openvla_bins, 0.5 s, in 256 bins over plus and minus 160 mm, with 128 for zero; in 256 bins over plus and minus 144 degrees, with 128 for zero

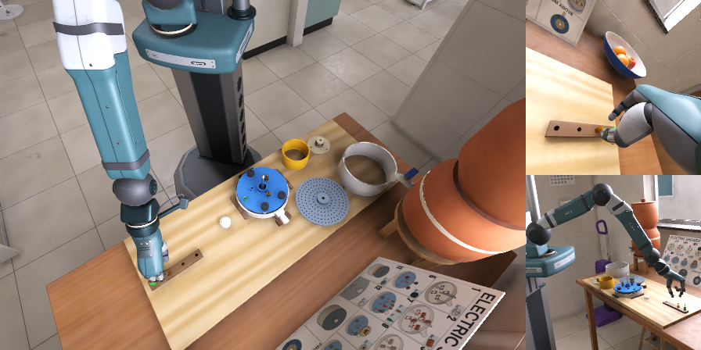R -245 227 624, -6 51 86, 6 86 -51, 10, tips 15 29 124, 15 65 125, 7 44 75. Base. Camera 748, 2 -52 -86

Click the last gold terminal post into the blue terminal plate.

124 133 129 128 129 128 27 128 128 128 128 128 128 128 128 128 128 128 128
